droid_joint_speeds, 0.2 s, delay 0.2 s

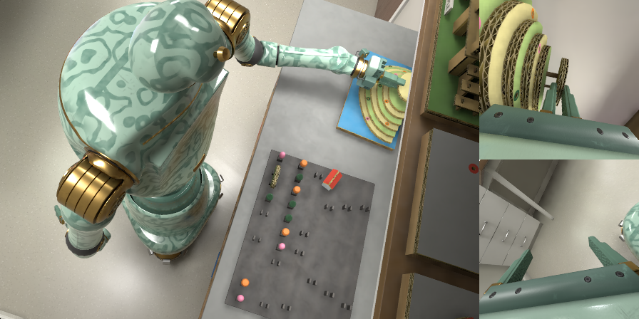R joints -2 21 -98 30 -84 51 26, -215 -260 529, -81 25 -53, 53 71 -47, 110. L joints 5 27 26 87 96 -18 30, 544 562 961, 99 17 1, -1 -1 100, 11. Torso joints 341. Base. Camera 332 -308 1945, -8 35 -93, 86 50 11

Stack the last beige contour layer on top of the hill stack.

[0.00, 0.00, 0.00, 0.00, 0.00, 0.00, 0.00, 0.00, -0.01, 0.00, 0.00, 0.01, -0.02, 0.01, 0.02, 0.76, 0.000, 0.000, 0.000, 0.00]
